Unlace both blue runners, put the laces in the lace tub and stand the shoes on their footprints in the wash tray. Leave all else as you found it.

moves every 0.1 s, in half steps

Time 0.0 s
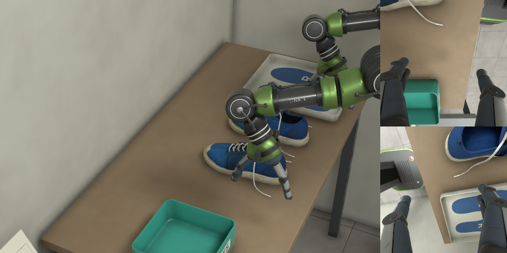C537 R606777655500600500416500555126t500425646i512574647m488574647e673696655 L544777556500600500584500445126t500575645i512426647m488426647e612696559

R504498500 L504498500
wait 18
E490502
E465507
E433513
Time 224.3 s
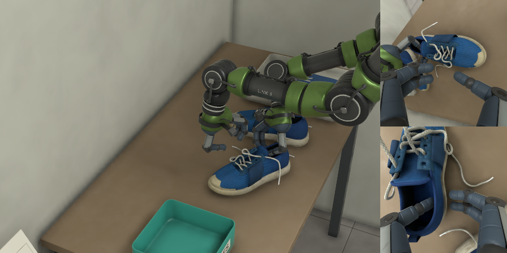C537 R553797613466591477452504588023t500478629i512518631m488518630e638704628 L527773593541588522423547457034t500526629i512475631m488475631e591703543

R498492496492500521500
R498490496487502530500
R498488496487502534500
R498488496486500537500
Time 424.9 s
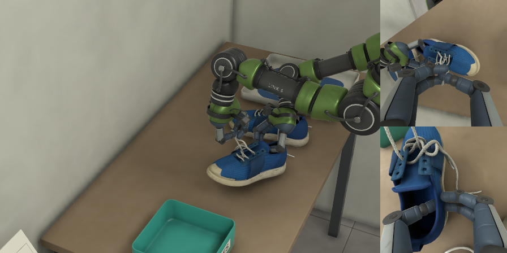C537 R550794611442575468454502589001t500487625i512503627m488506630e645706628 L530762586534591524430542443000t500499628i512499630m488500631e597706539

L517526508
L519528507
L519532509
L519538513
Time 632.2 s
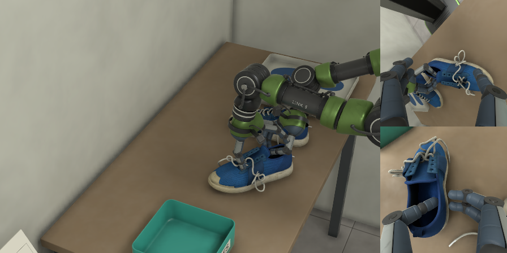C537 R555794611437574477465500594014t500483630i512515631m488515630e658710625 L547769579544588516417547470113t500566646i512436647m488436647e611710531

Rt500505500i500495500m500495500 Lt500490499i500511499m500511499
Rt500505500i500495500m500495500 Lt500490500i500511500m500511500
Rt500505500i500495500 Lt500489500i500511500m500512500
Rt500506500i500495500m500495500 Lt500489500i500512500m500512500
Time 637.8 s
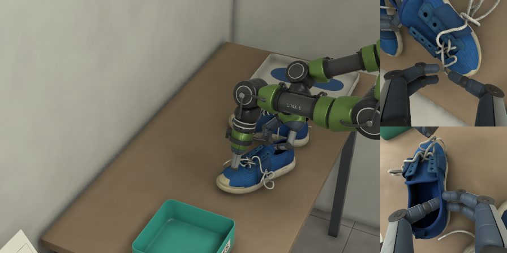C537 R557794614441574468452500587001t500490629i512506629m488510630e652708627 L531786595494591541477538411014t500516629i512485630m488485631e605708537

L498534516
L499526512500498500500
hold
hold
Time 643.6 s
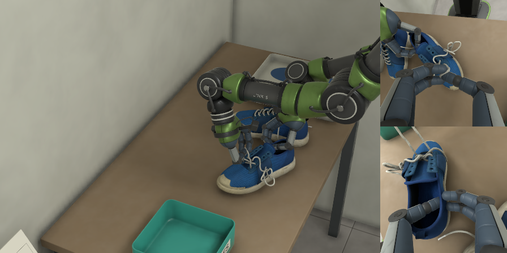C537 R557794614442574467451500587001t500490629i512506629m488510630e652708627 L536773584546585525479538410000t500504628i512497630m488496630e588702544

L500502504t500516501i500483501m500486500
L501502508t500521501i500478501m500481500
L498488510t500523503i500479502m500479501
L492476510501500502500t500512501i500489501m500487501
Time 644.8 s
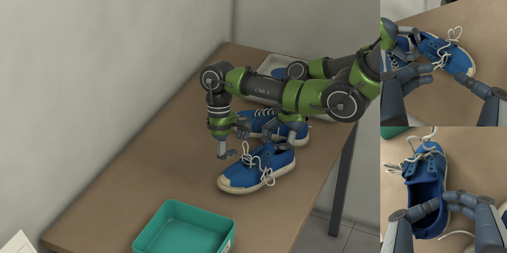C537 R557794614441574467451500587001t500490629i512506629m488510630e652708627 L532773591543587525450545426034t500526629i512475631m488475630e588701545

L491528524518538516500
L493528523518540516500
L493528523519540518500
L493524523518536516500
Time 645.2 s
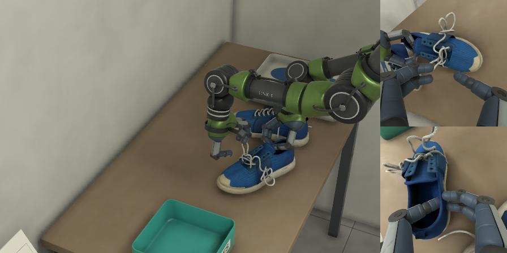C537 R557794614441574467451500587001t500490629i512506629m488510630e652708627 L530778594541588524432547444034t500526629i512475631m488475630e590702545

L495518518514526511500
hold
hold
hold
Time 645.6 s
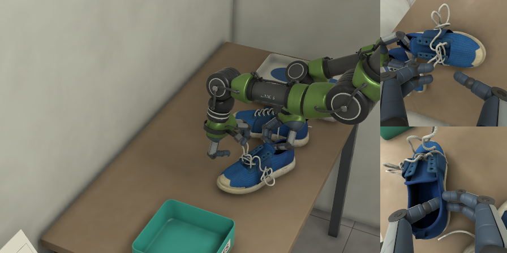C537 R557794614441574467451500587001t500490629i512506629m488510630e652708627 L530780596540588525426547452034t500526629i512475631m488475630e591703544

L500500500501500502500
hold
hold
L515506504488490499500t500492500i500508500m500508500
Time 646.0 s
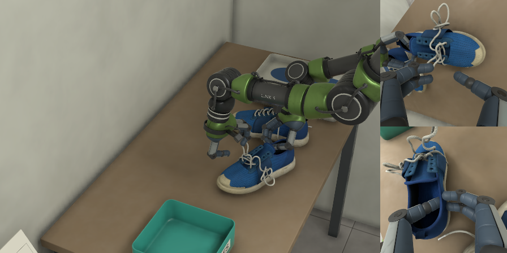C537 R557794614441574467451500587001t500490629i512506629m488510630e652708628 L530780596539589525425546452034t500526629i512475631m488475630e591703544

L527514507477478497500t500498500i500501500m500501500
L538520511468470497500t500492496i500506498m500505498
L541522512466468498500t500495500i500505500m500505500
L537526514471474498500t500496501m500504501
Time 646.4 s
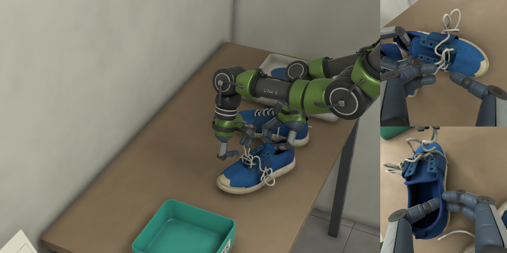C537 R557794614441574467451500587001t500490629i512506629m488510630e652708628 L535783597537591517435538435020t500518628i512481630m488481630e591702548

L532532512477480497500t500498502i500504501m500504501
L526536508t500499500i500501500m500501500
L521538508t500492495i500506497m500506497
L514528502t500499500i500501500m500502500
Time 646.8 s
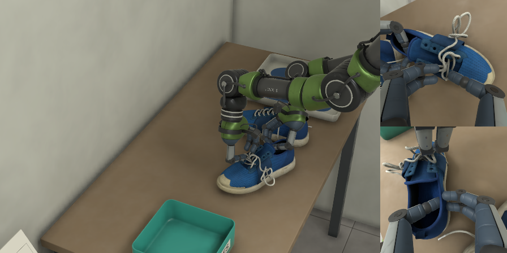C537 R557794614441574467451500587001t500490629i512506629m488510630e652708627 L539789599537592512440534428012t500514627i512486629m488484629e590700552

L510516502t500496498i500503499m500503499
Lt500503503i500499502m500500502
Li500499501m500500501
L500500500
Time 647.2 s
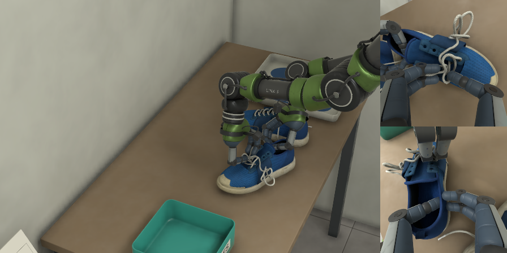C537 R557794614441574467451500587001t500490629i512506629m488510630e652708627 L540790599537592512440534428012t500515629i512486630m488485630e590700553

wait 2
Lt500496500i500504501m500504500
Lt500495500m500505500
Lt500495500i500505500m500505500
Lt500495500i500506500m500505500
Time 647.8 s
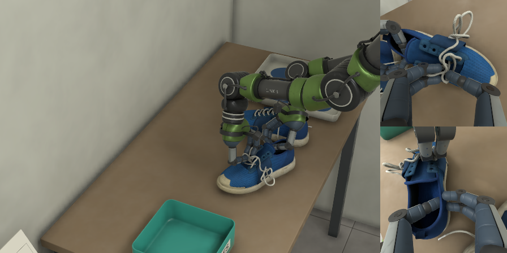C537 R557794614441574467451500587001t500490629i512506629m488510630e652708627 L540790599537592512440534428005t500512630i512489631m488490631e590700553

Lt500495500i500506500m500505500
Lt500495500i500505500m500505500
Lt500494500i500506500m500505500
Lt500494499i500506499m500505500
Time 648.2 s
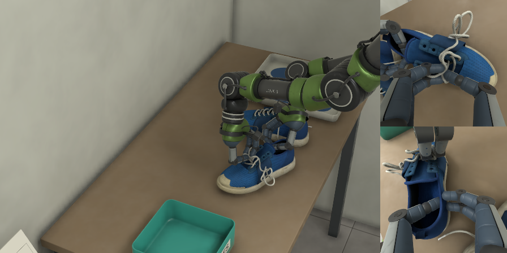C537 R557794614441574467451500587001t500490629i512506629m488510630e652708627 L540790599537592512440534428000t500508631i512493632m488494631e590700553

Lt500499499i500507499m500506500
Lt500495496i500505497m500503498
Lt500488492i500509494m500508495
Lt500482486i500513490m500511491
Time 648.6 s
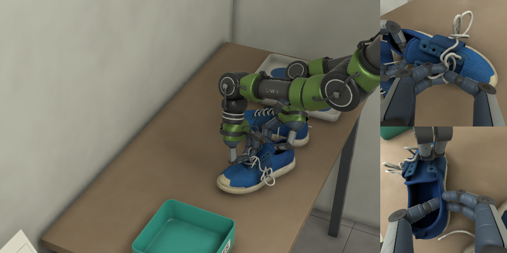C537 R557794614441574467451500587001t500490629i512506629m488510630e652708627 L540790599537592512440534428000t500507630i512496631m488497631e590700553

Lt500481485i500514490m500513491
Lm500512492
Lt500484487
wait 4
L500496500495504494500
L497492499487506486500
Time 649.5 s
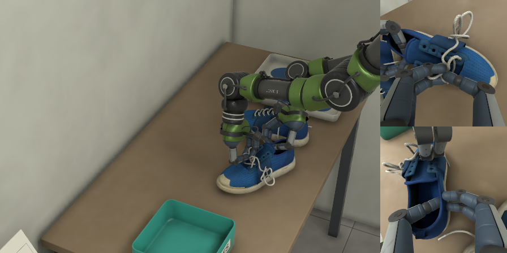C537 R557794614441574468452500587001t500490629i512506629m488510630e652708627 L540790599538592511440534428000t500505629i512496630m488498630e589699553

L495488498481510478500
L494482496477512473500
L493472494478512475500
L492462493482510480500
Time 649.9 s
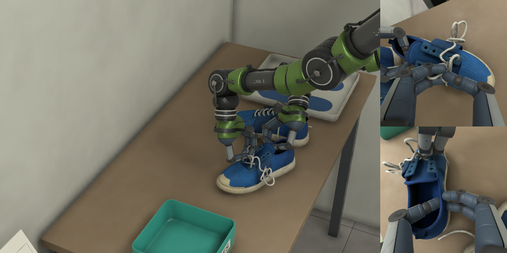C537 R557794615441574468452500588001t500490629i512506629m488510630e652708627 L539788598550587499440534427000t500505629i512496630m488498630e578689563

L489454490
L486446484
L483440477
L482436471
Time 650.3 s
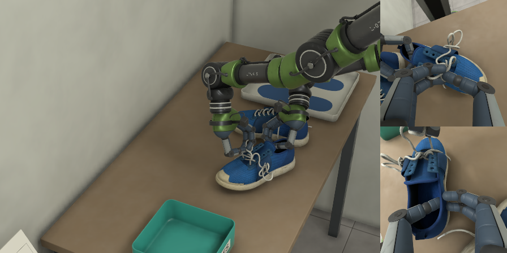C537 R557794615441574468452499588001t500491628i512507628m488510630e653708627 L538781596554584494440534428000t500505629i512496630m488499631e577688563

L480424465500500500500
L480422461
L481422454
L481428449m500511490
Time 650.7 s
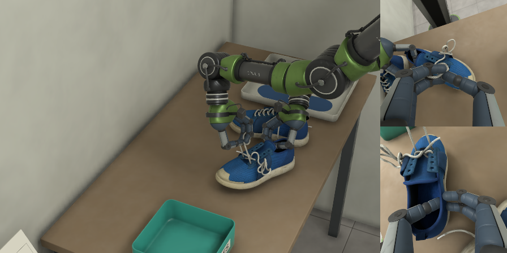C537 R557793615441574467451500587001t500491628i512507628m488510630e653708627 L535770591554584494440534428000t500505629i512496630m488498632e581694556

L484432441
L486438440t500484488
L489454452
L493470470
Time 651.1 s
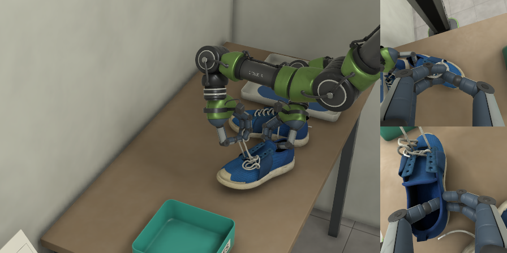C537 R557793614441574467451500587001t500491628i512507628m488510630e652708627 L534761582555584494440534428000t500504629i512496631m488497632e584698550

Lm500512490
Lt500484487i500514491
hold
hold
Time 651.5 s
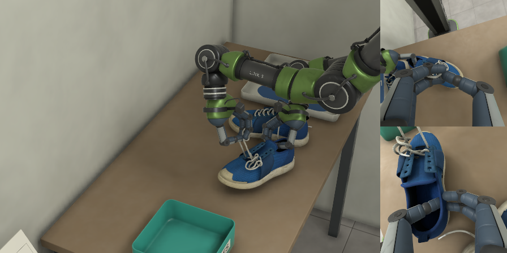C537 R557793614441574467451500587001t500491628i512507628m488511630e652708627 L533760581555583494440534428000t500504629i512496631m488497632e585699549

Lm500513490
hold
hold
hold
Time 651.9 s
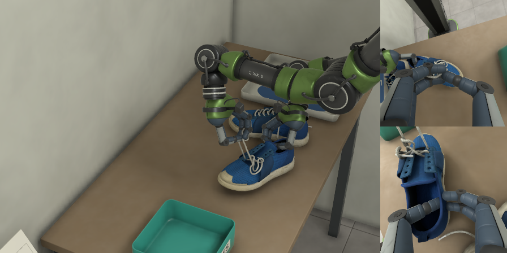C537 R556793614441574467451500587001t500491628i512506629m488511630e652708627 L533760580555583494440534428000t500504629i512496631m488497632e585699549

hold
hold
hold
hold
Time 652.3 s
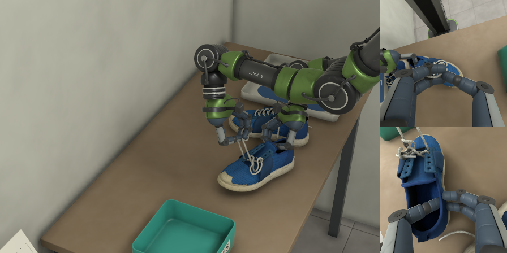C537 R556793614441574468452500588001t500491628i512506629m488511630e652708627 L533759580555584494440534428000t500504629i512496631m488497632e585699549

hold
L486516504502498505500
L472536506508494512500
L458552508512492517500
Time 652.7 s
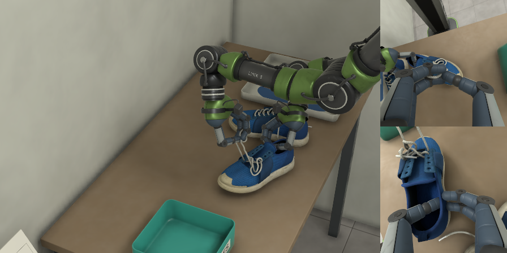C537 R556794614441574468452500588001t500491628i512506629m488511630e652708627 L532760580554584494440534428000t500504629i512496631m488498631e584698549

L449558508515492518500
L447556509517496519500
L449554508520500520500
L456548509526506523500
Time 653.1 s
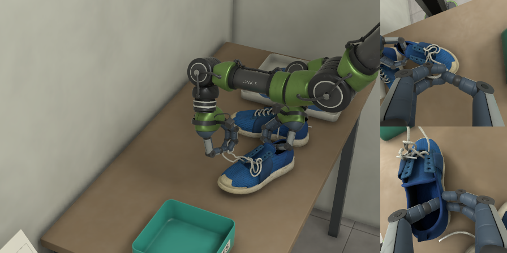C537 R556794614442575468452500588001t500490628i512506629m488511630e652708627 L522771582545589504439534429000t500504629i512496631m488498631e581697549

L461544506529510526500
L466540507532514527500
L470538507531514525500
L478526505524512520500
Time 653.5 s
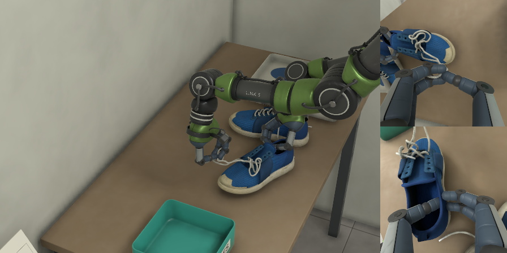C537 R556794614442575468452500588001t500490628i512506629m488511630e652708627 L517777583535593515431536438000t500504629i512496631m488498631e584700544

hold
hold
hold
hold
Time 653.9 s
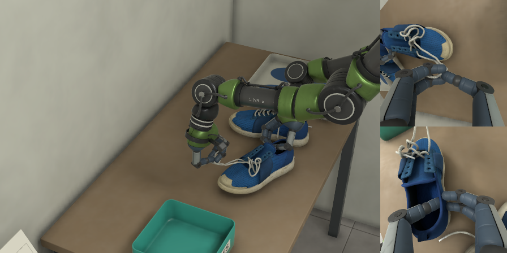C537 R556794614442575468452500588001t500490628i512506629m488511630e652708627 L514780583529593522426536444000t500504629i512496631m488498631e586701543

hold
L503508503t500488490i500511493m500508493
L504508505t500502497i500497498m500495498
L508508507t500515500i500483500m500482500
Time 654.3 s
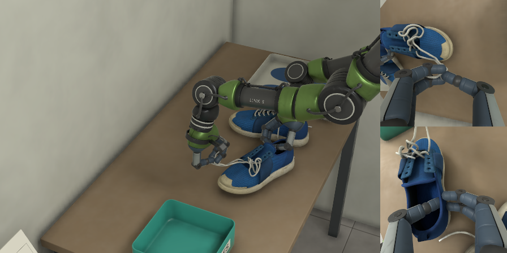C537 R556794614442575468452500588001t500490628i512506629m488511630e652708627 L514780583529593522426536444000t500504628i512496630m488498630e586701543

L510500508t500521501i500477501m500478501
L513484509t500523502i500476501m500479500
L516470510t500516501i500486500m500486500
L527466521503504497500t500507501i500495500
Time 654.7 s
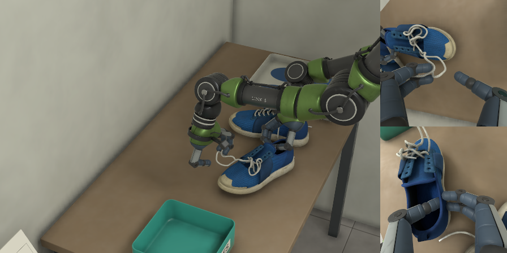C537 R556794614442575468452500588001t500490628i512506629m488511630e652708627 L516778585529593522426536444039t500529629i512471630m488474630e587701543

L545476537505508491500t500502500
L569496557509512487500
L581514569510514484500
L567516556508512488500
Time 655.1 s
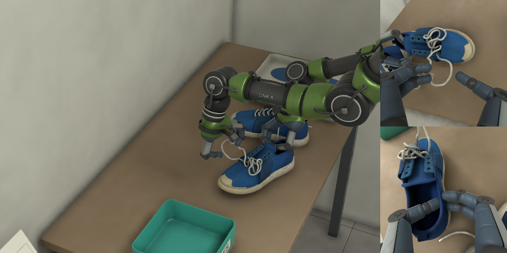C537 R556794614442575468452500588001t500490628i512506629m488511630e652708627 L526778593536590524425544450040t500529629i512472631m488472630e591703543

L542512534
L517504514
hold
hold
hold
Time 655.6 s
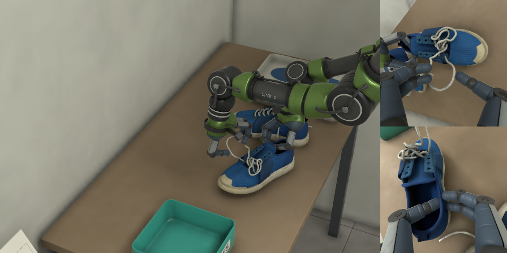C537 R556794614442575468452500588001t500490628i512506629m488511630e652708627 L530779596539589524425546452040t500529629i512472631m488472630e592703544

hold
hold
L502498504
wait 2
L497506499506494504500t500492500i500508500m500508500
L490514493511488510500t500497499i500503499m500502499
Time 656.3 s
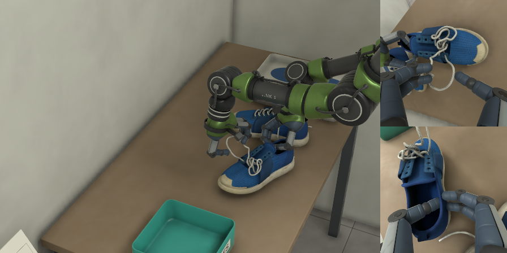C537 R556794614442575468452500588001t500490628i512506629m488511630e652708627 L529779596538589526425546452034t500526629i512475631m488475630e592703544

L486522489515482513500t500490495i500508497m500508497
L486520489516482515500t500484491i500513495m500512495
L490516492512486512500t500483491i500513495m500513495
Li500511496m500511496
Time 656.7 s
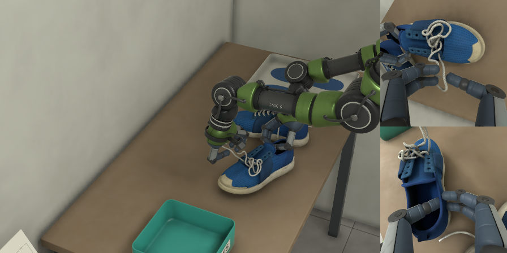C537 R556794614442575468452500588001t500490628i512506629m488511630e652708627 L527782594529589536426544449007t500510621i512487626m488486626e596705540

Lt500493499i500508499m500508499
Lt500498503i500504501m500504501
Lt500502506i500501503m500501503
Lt500503505m500499503
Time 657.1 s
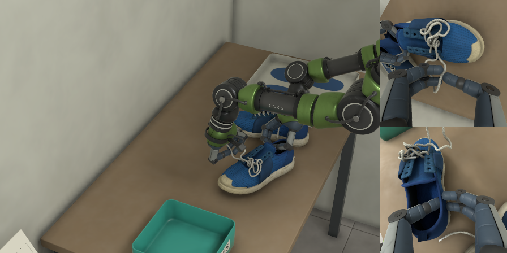C537 R556794614442575468452500588001t500490628i512506629m488511630e652708627 L527782594527589537426544449000t500508624i512491627m488491627e596706539

Lt500503504i500499502m500499503
Lt500502503
Lt500509504i500492503m500493503
Lt500509503i500492502m500492502
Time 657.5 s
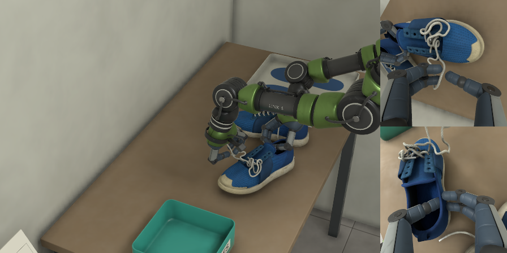C537 R556794614442575468452500588001t500490628i512506629m488511630e652708627 L527782594527589537426544449005t500511628i512489629m488489629e596706539

Lt500508502
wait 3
Lt500498500i500502500m500503500
Lt500495500i500505500m500505500
Lm500505500
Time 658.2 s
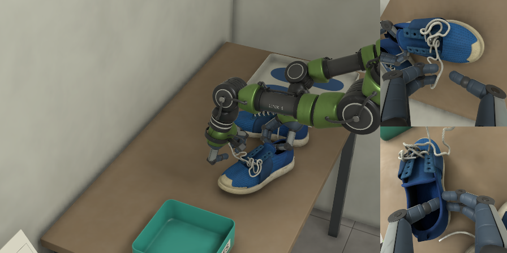C537 R556794614442575468452500588001t500490628i512506629m488511630e652708627 L527782594527589537426544449016t500517629i512484631m488484631e596706539

Lt500495500i500505500m500505500
Lt500495500i500505500m500505500
Lt500495500i500505500m500505500
Lt500495500i500505500m500505500
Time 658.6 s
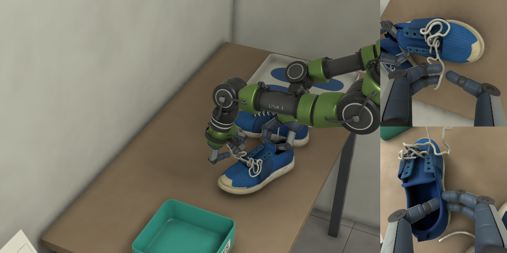C537 R556794614442575468452500588001t500490628i512506629m488511630e652708627 L527782594527589537426544449004t500511629i512490631m488490631e596706539

Lt500495500i500505500m500505500
Lt500495500i500505500m500505500
Lt500495500i500505500m500505500
Lt500495500i500506500m500506500
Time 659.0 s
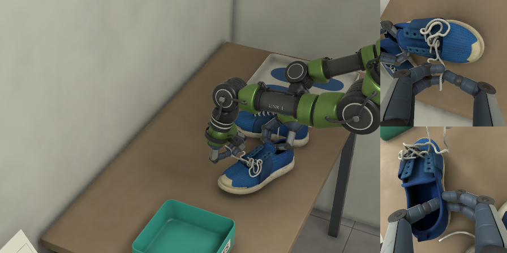C537 R556794614442575468452500588001t500490628i512506629m488511630e652708627 L527782594527589537426544449000t500507630i512493631m488495631e596706539

Lt500494499i500506499
Lt500493495i500506496m500505497
Lt500486489i500512492m500510493
Lt500481483i500516488m500514489
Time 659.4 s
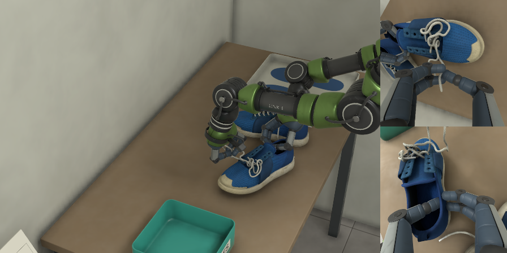C537 R556794614442575468452500588001t500490628i512506629m488511630e652708627 L527782594527589537426544449000t500505630i512495632m488498631e596706539

Lt500482485i500516490
Lm500512492
L501496502t500485488i500513492
L500492500
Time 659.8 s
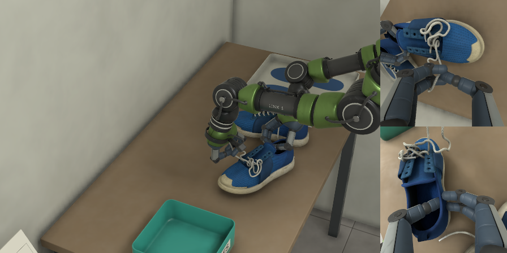C537 R556794614442575468452500588001t500490628i512506629m488511630e652708627 L527782594527589537426544449000t500502628i512498630m488500629e596706539

L499486498
L498480495
L495470494
L491462491
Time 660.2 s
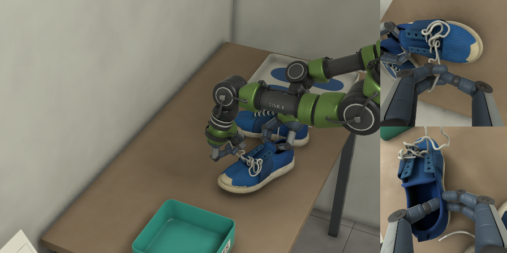C537 R556794614441575468452500588001t500490628i512506629m488511630e652708627 L526780593527589537426544448000t500501628i512499630m488500629e597706539

L492456488
L494452487
L496444486
L495438485t500487490
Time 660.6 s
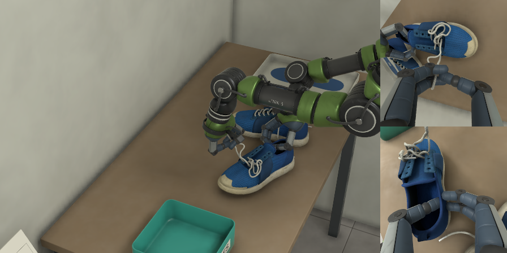C537 R556794614442575468452500588001t500490628i512506629m488511630e652708627 L525772591527589537426544448000t500501627i512499629m488500629e597706538

L494436483
L493436484t500487490
L494448487
hold
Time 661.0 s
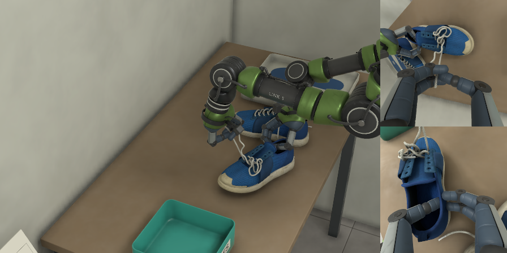C537 R556794614441574468452500588001t500491628i512506629m488511630e652708627 L524763588527589537426544448000t500500627i512499629m488500629e598706537

hold
L500492500
hold
hold
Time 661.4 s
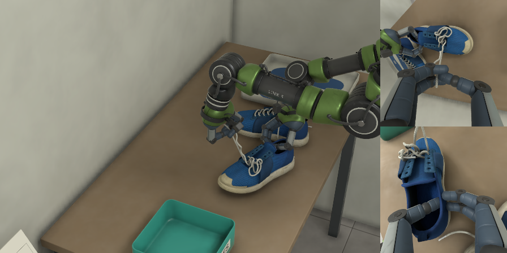C537 R556794614441575468452500588001t500491628i512506629m488511630e652708627 L524761588527589537426544448000t500500627i512499629m488500629e598706537

hold
hold
L500494500
L497490499
L497482497
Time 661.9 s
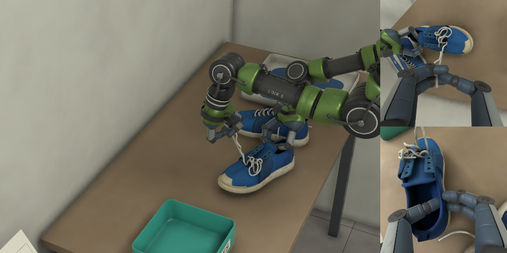C537 R556794614441574468452500588001t500491628i512506629m488511630e652708627 L523760588527589537426544448000t500500627i512500629m488500629e598706537

L494478496
L494474496
L493474494
L494474496
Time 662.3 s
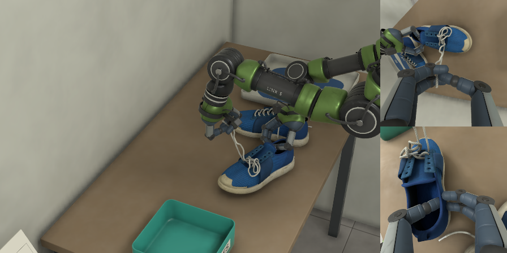C537 R556794614442575468452500588001t500490628i512506629m488511630e652708627 L522757587527589537426544448000t500499627i512500629m488500629e597706537

L494476496
L497482499
hold
hold
